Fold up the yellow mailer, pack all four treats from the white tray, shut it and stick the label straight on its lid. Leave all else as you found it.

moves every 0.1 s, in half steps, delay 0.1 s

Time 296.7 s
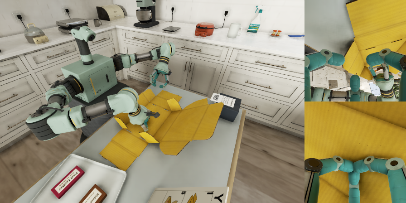C540 R489635367524592532437540433000t500490632i507501630m494501630e408591329 L503621429468576443593515468040t500528632i524486633m476486633e517605525

L463536473517472525500
Rt500502500 L466536455513478519500
L474532444508488513500
L481524442504498505500
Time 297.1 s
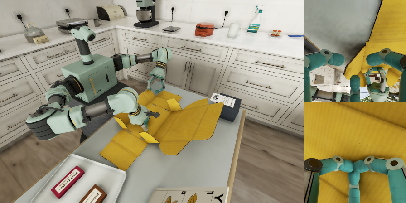C540 R489635367524592532437540433000t500490632i507501630m494501630e408591329 L497627424466577445594530484040t500528632i524486633m476486633e518608522

L490514459
hold
hold
hold
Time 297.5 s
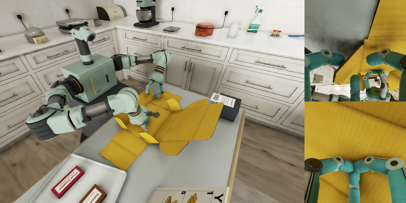C540 R489635367524592532437540433000t500490632i507501630m494501630e408591329 L495630417465577446594531484040t500528632i524486633m476486633e520609515

L506490495495514496500
L513480489493530493500
L516474485491542489500
L516472482491546489500
L512474479491546489500
